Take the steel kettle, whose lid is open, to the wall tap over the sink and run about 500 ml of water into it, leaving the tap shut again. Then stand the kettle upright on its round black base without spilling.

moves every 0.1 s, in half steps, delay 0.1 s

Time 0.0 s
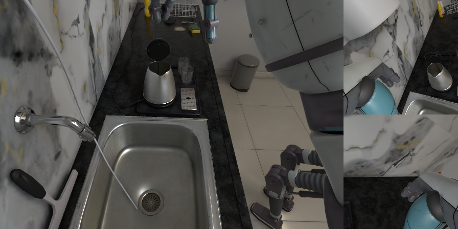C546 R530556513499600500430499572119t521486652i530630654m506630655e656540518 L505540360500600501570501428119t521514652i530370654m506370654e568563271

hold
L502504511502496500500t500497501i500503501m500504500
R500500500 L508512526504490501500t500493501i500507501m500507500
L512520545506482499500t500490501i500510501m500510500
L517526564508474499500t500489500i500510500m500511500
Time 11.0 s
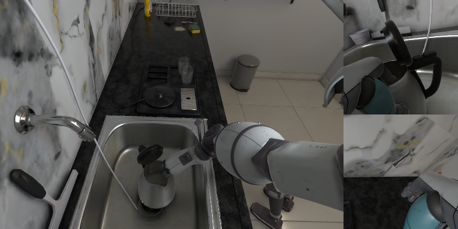C546 R529557513499600500430500572119t521486652i530630654m506630655e656540518 L501678347474595519582511557000t523455652i530436654m507438653e568552275

L489522470501512508500
L478516476500512510500
L468512484500512510500i498524487m499508495
L459506489500514510500
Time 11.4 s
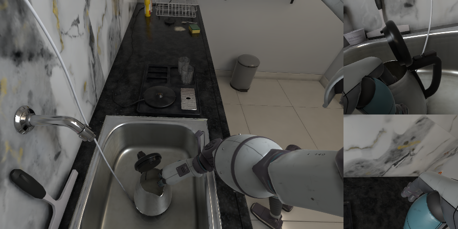C546 R529556513499600500430499572119t521486652i530630654m506630655e656540518 L496684341471593522586515549000t523455652i530436654m507439653e568553275

L457502490500514512500
L457498492498510510500
L457498492499508506500t503467485i498524488m501507496
L456498494499510504500
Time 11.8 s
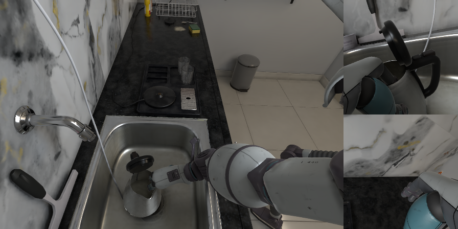C546 R530556513499600500430499572119t521486652i530630654m506630655e656540518 L487685339469592524589520541000t523455652i531435654m505439653e568555274

L458498494502510502500
L466500496502506502500
L474502497499504504500i500525487
L480504498
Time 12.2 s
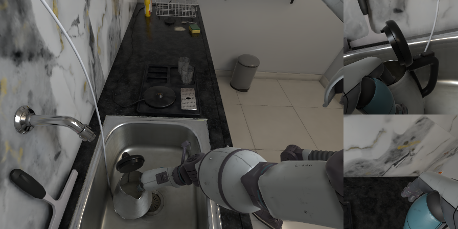C546 R530556513499600500430499572119t521486652i530630654m506630655e656540518 L479686338470592526591520535000t522455652i528435654m506439653e567557274

L484504499
L490504500502500500500
hold
hold
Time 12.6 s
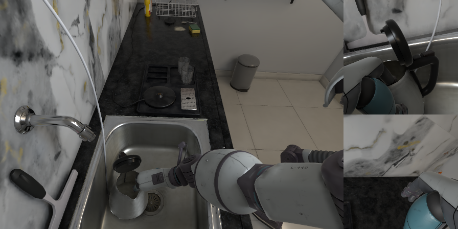C546 R530556513499600500430499572119t521486652i530630654m506630655e656540518 L476686338469592526591521535000t523455652i529435654m506439653e566558274

hold
L498502500
L498504500500500500500t501475490i499519491m501504498
Lt500491497i500507497m500502499
Lt500501500i501500500m499500500
Li501499500m500499500
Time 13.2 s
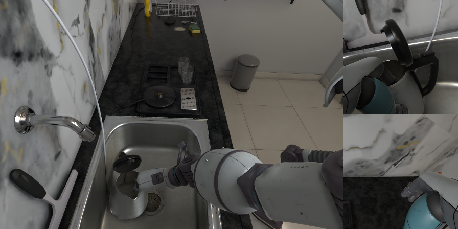C546 R530556513499600500430499572119t521486652i530630654m506630655e656540518 L476686338470592526591520535000t522455652i529435654m506439653e566558275

L498502500i500499500
Lt500499500i500499500m500498500
Lt500501499i500497500m500496500
Lt500505500i500491500m500490501
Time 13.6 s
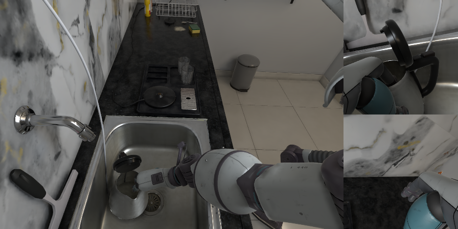C546 R530556513499600500430499572119t521486652i530630654m506630655e656540518 L476686338469592526591521535002t522459653i530433654m506438653e566558274

L500504500t499510500i500488500m500484501
Lt499511500i500489500m500486501
Lt499506501m500491501
Lt500500501
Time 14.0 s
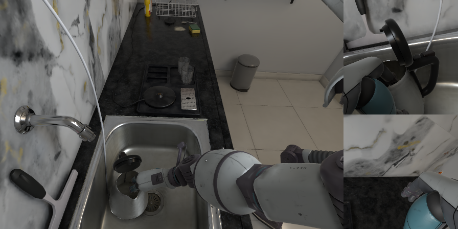C546 R530556513499600500430499572119t521486652i530630654m506630655e656540518 L476686338469592526591521535024t522467653i530422654m506423654e566558274

L502496500t500499501i500497501m500496501
L503480496498498502500t500503500i500494500m500493500
L504462491497496506500t500503500i500494500
L504448487495494507500t500502500
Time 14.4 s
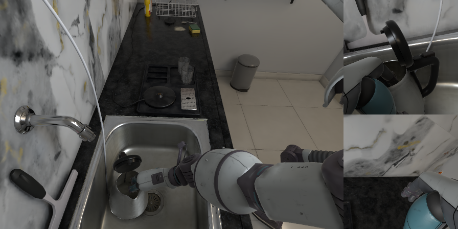C546 R529557513499600500430499572119t521486652i530630654m506630655e656540518 L476685338469592525591521535031t521469653i530417655m506417655e567557274

L506442487493492507500
L510438488493492507500e517450509
L516436491492492509500t500501500i500499500m500499500
L524426490492492509500i500498500
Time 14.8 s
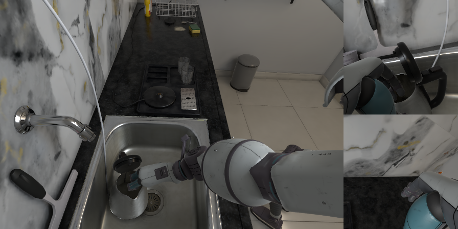C546 R530556513499600500430499572119t521486652i530630654m506630655e656540518 L478672334463591519588528539037t521471653i530413654m506413654e571547275

L532414490493494507500i500499500
L539404489495496505500t500504500i500496500m500496500
L542402491498498502500t500502500i500499500m500498500e565404512
L541402495496502497500t500504500i500496500m500496500e574414507
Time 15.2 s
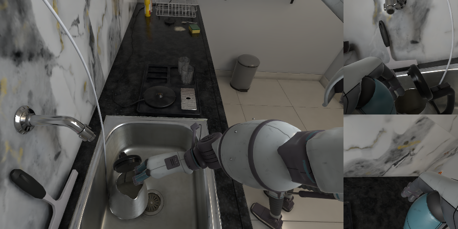C546 R530556513499600500430500572119t521486652i530630654m506630655e656540518 L485651332456589513584535542042t521473653i530411654m506410654e583527277

L534406502491506496500t500501500i500499500m500499500e577426504
L516422513477512492500t500504500i500496500m500496500e547426533
L497444526463518489500t500504500i500496500e510434557
L485460538457522488500i500497500m500497500e493454552
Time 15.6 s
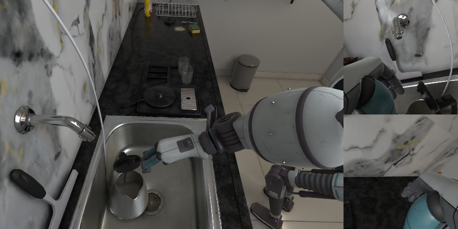C546 R530556513499600500430499572119t521486652i530630654m506630655e656540518 L491634332459591507587536535046t521475653i530408654m506408654e593515280

R497504504 L483466540456524486500e489472539
L483468536456524486500e486480532
L486466534457522488500e484486530
L486466534457522490500e483492527
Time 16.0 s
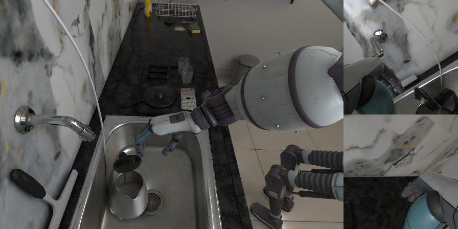C546 R530556513499600500430500572119t521486652i530630654m506630655e656540518 L488626340468593479594533504053t521479653i530405654m506405654e590507291

L485468538457524488500e482496523
L483468538457524488500e478500520
L483470536457522488500e474504518
L477468528457522488500e470510517
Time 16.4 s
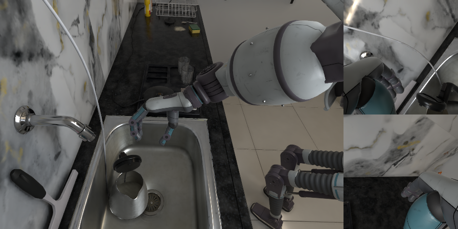C546 R530556513499600500430499572119t521486652i530630654m506630655e656540518 L485619346471586458595524482053t521479653i530405654m506405654e586507295

L467468523456520486500e465516516
L455468514456518486500e460522519
R498502500 L445468510456518486500e456526518
L442466506454516486500e456518529
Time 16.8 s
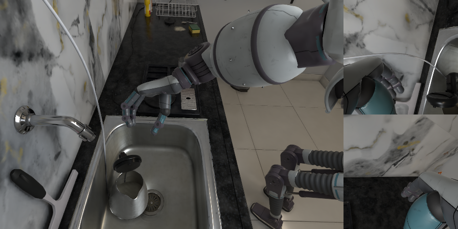C546 R530556513499600500430499572119t521486652i530630654m506630655e656540518 L478611350471572436593504463053t521479653i530405654m506405654e579510299

L442466504454516486500e462500552
L442468506454516486500e464504550
L444466506456516486500e466508545
L446468505458516486500e463518534
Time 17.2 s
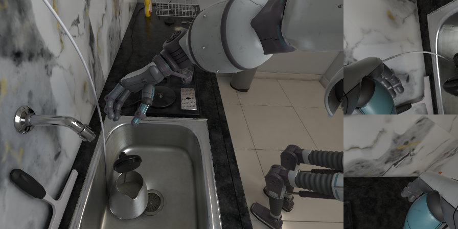C546 R530557513499600500430499572119t521486652i530630654m506630655e656540517 L466603350470550419587479455053t521479653i530405654m506405654e570512308

L449470503458516486500e469512537
L457476500465514490500e476504540
L467480502473510493500e483504527
L483488503485506495500e488508510
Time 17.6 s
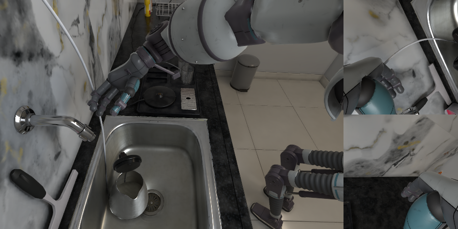C546 R529557512499600500430499572119t521486652i530630654m506630655e656540518 L454596350465528411579457456053t521479653i530405654m506405654e563514316

hold
hold
hold
hold
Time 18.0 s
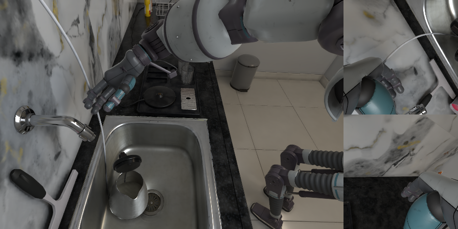C546 R530556513499600500430499572119t521486652i530630654m506630655e656540518 L452595351463523410576452457053t521479653i530405654m506405654e562515317

L500500502
L496502491
L489508474
L483514458
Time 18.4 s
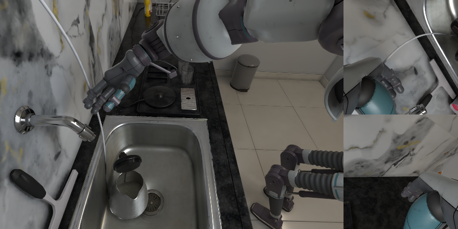C546 R530557513499600500430500572119t521486652i530630654m506630655e656540518 L452595349463522410576452457053t521479653i530405654m506405654e562516316

L480516452
L480512454t500498500i500502500m500502500
L483512458
L484510467t500497500i500503500m500503500
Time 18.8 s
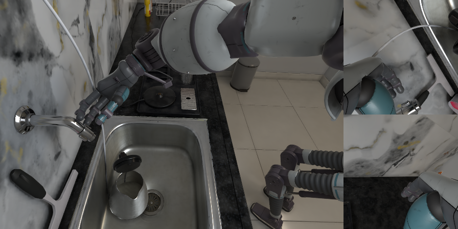C546 R530556513499600500430499572119t521486652i530630654m506630655e656540518 L448598340463523410576452457052t521479653i530406655m506405654e562518311

L485508469t501494499i500503500m500501500
L490506476t500499500i500501500m500501500
hold
L498500498
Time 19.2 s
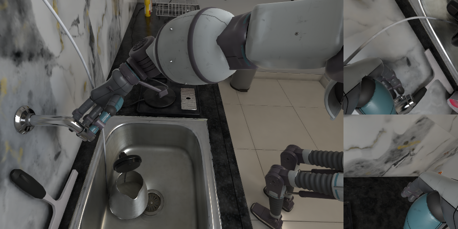C546 R530557513499600500430499572119t521486652i530630654m506630655e656540518 L445600333463523410576452457045t521474653i530409654m506408654e562521308

hold
Lt500497500i500503500m500503500
Lt500495500i500505500m500505500
Lm500505500
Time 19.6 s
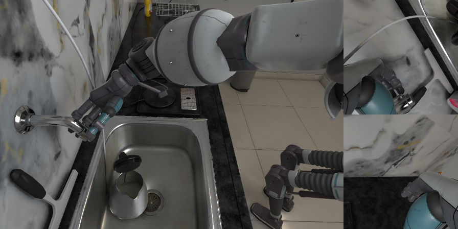C546 R530557513499600500430499572119t521486652i530630654m506630655e656540518 L445599333463522410576452457044t521474653i530410654m506410654e562521307

Lt500495500i500505500m500505500
Lt500496500i500505500m500505500
Lt500496500i500505500m500505500
Lt500495500i500505500m500505500
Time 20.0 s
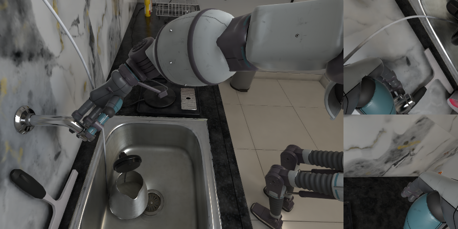C546 R530557513499600500430499572119t521486652i530630654m506630655e656540518 L445599333463522410576452457032t521469653i530416655m506416654e562521308

Lt500495500i500505500m500505500
Lt500495500i500505500m500505500
Lt500501500i500499500m500505500
Lt500492498i500505498m500502499
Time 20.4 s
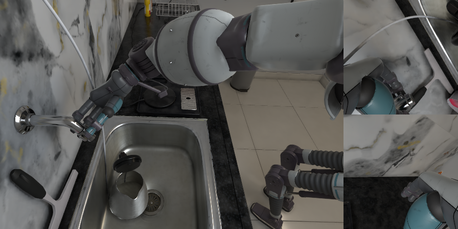C546 R530557513499600500430499572119t521486652i530630654m506630655e656540518 L445599334463522410576452457025t521466654i530420655m506421655e562521308

Lt502477493i500514495m500506497
Lt504464487i499523492m501510495
Lt504462485i499524491m501511495
Li499525491m501512495
hold
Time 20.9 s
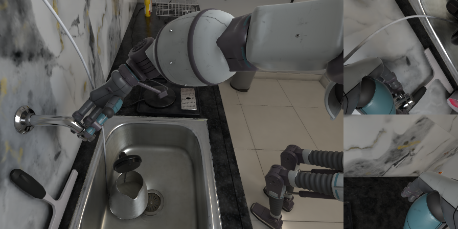C546 R530556513499600500430499572119t521486652i530630654m506630655e656540518 L445599333463522410576452457022t521464653i529421654m506422654e562521307

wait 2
L502500502502504500500
L502500500504508501500
L502500500506510501500
L502500500506510499500
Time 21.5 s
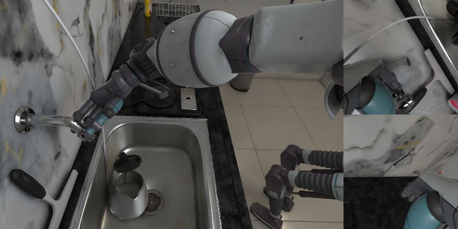C546 R530557513499600500430500572119t521486652i530630654m506630655e656540518 L445599333461524411575453454022t521464653i529421654m506422654e563521305

L502500500508512499500
L502498500510514500500
L502498500510516500500
L502500500510516500500
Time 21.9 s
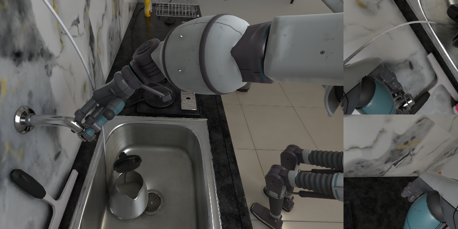C546 R530557513499600500430500572119t521486652i530630654m506630655e656540518 L445599333453529416571456445022t521463653i529421654m506422654e567522298

L504500501510518500500
L504500501510518500500
L502500500512518500500
L502500500513520498500
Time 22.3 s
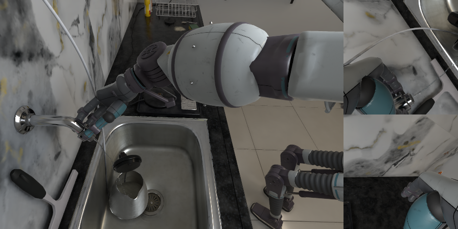C546 R530556513499600500430499572119t521486652i530630654m506630655e656540518 L445599333443535425564461434022t521464653i529421654m506422654e572524290

L502500500511520498500
L502500500510520500500
L502500500512518500500
L502500498513518498500
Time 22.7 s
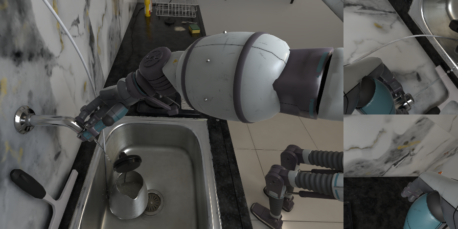C546 R530556512499600500430499572119t521486652i530630654m506630655e656540518 L445599333433541439552467421022t521464653i529421654m506422654e580526281

L502500500513520498500
L502500500512520500500
L502500498512518500500
L502502498511518498500
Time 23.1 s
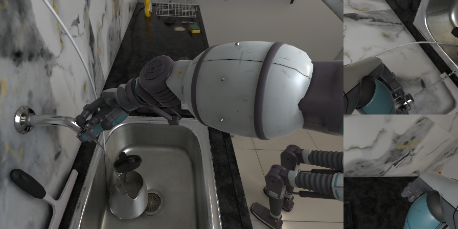C546 R530556512499600500430499572119t521486652i530630654m506630655e656540518 L445599333425546453540475412022t521464653i529421654m506422654e585525277

L502502498511520498500
L502502498512520500500
L502502498512518500500
L503502496512518500500
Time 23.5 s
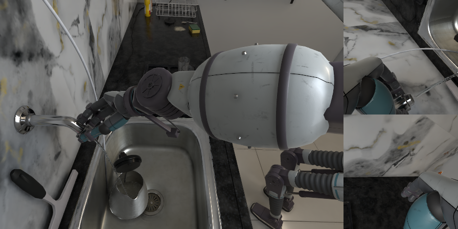C546 R530556513499600500430499572119t521486652i530630654m506630655e656540518 L446599332419550468528483405022t520464653i529422654m506422654e588517282

L500500498510518500500
L500500498510518500500
L501500496511518498500
L501500494511518498500
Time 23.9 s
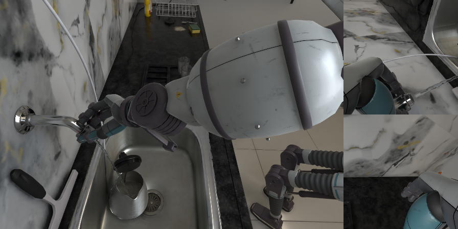C546 R530557513499600500430500572119t521486652i530630654m506630655e656540517 L446599333416551481516490402022t520464653i529422654m506422654e587506295

R500498498 L501500496510516500500
L500500498508516501500
L500500498508514501500
L500500498508514499500t506463485
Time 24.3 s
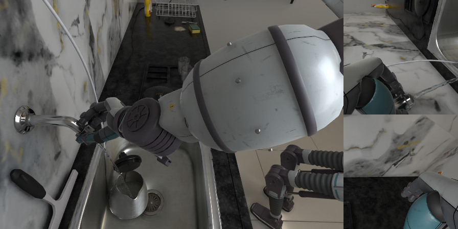C546 R530556513499600500430499572119t521486652i530630654m506630655e656540518 L446599332415553495504497400021t520464653i529421654m506422654e585506298

L500500498508512499500
L500500498506510499500
L500500498504508501500
L500500500504508501500
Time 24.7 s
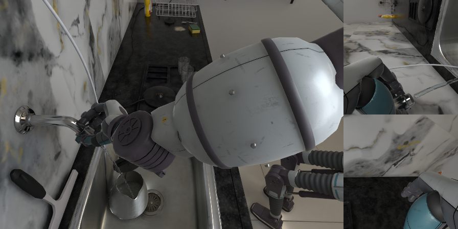C546 R530556513499600500430499572119t521486652i530630654m506630655e656540518 L446599332416553507494503400021t520464653i529421654m506422654e582508297

hold
L502500500
hold
hold
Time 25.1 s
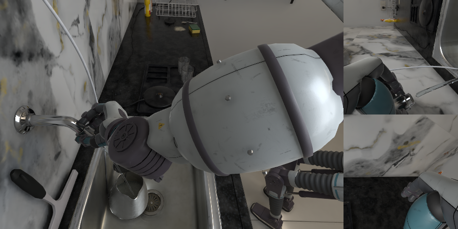C546 R530556513499600500430499572119t521486652i530630654m506630655e656540518 L446599332416553510492505400021t521464653i529421654m506422654e582509296

hold
hold
hold
hold
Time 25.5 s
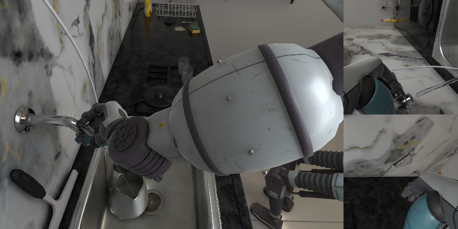C546 R530556513499600500430499572119t521486652i530630654m506630655e656540518 L446599332416553510492505400021t521464653i529421654m506422654e582509296

hold
hold
hold
hold
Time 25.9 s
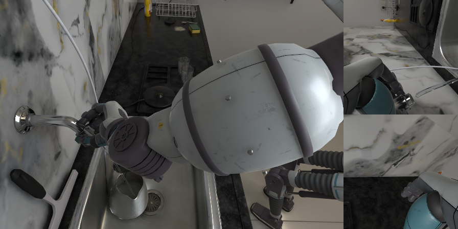C546 R530556513499600500430499572119t521486652i530630654m506630655e656540518 L446599332416553510492505400021t521464653i529421654m506422654e582509296

hold
hold
hold
Lt507463486m500513494
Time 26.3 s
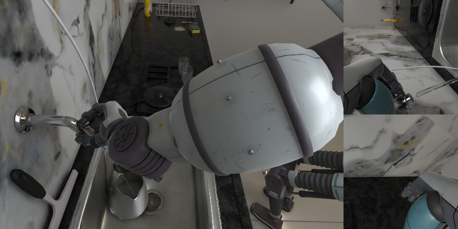C546 R530556513499600500430499572119t521486652i530630654m506630655e656540518 L446599332416553510492505400021t521464653i529421654m506422654e582509296

hold
hold
hold
hold
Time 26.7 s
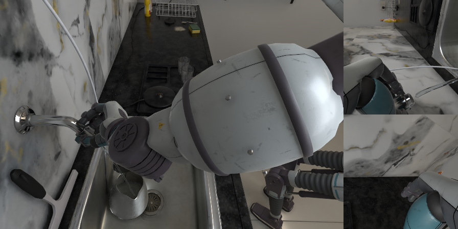C546 R530556513499600500430499572119t521486652i530630654m506630655e656540518 L446599332416553510492505400021t520464653i529421654m505422654e582509296

hold
hold
hold
hold
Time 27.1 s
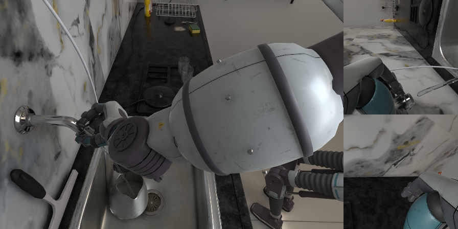C546 R530556513499600500430499572119t521486652i530630654m506630655e656540518 L446599332416553510492505400021t520464653i529421654m505422654e582509296

hold
hold
hold
hold
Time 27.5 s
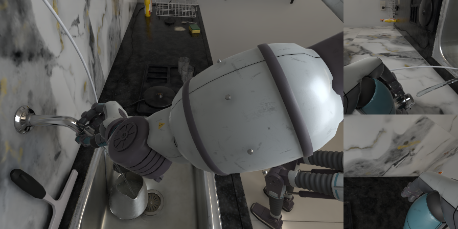C546 R530556513499600500430499572119t521486652i530630654m506630655e656540518 L446599332416553510492505400021t520464653i529421654m505422654e582509296

hold
hold
hold
hold
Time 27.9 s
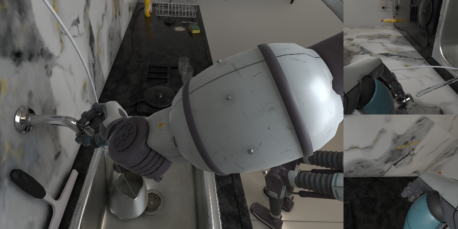C546 R530556513499600500430499572119t521486652i530630654m506630655e656540518 L446599332416553510492505400021t520464653i529421654m505422654e582509296

hold
hold
hold
hold
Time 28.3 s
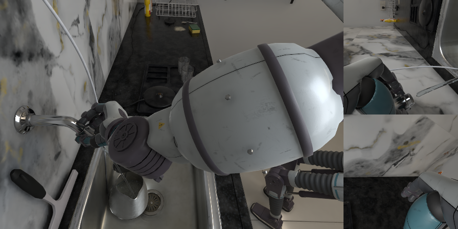C546 R530556513499600500430499572119t521486652i530630654m506630655e656540518 L446599332416553510492505400021t520464653i529421654m505422654e582509296

hold
hold
hold
hold
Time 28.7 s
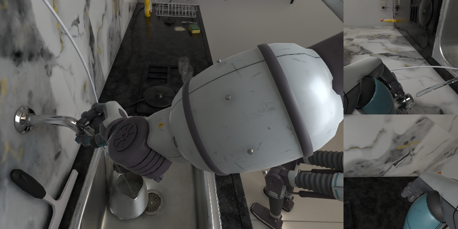C546 R530556513499600500430499572119t521486652i530630654m506630655e656540518 L446599332416553510492505400021t520464653i529421654m505422654e582509296

hold
hold
hold
hold
